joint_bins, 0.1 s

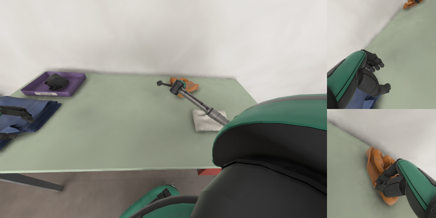R joints 21 44 -13 91 -6 -69 69, 566 -498 821, 22 -26 -94, 59 -73 34, 0, tips 16 39 125, 22 52 126, 6 51 126, -12 45 120, -28 49 109. L joints 54 57 -42 88 100 -57 -42, 578 235 929, 14 -21 -97, -56 79 -25, 47, tips 15 -16 124, 21 -78 126, 4 -78 125, -12 -79 121, -28 -80 109. Torso joints 244. Base. Head -34 41. Camera 122 -47 1296, 53 -43 -73, -56 -83 7

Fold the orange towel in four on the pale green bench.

128 128 128 129 128 127 128 0 128 128 128 128 128 128 128 128 128 128 128 128 128 128 128 128 128 128 128 128 128 128 124 128 128 128 128 128 128 128 128 128 128 128 128 128 128 128 128 128 128 128 128 128
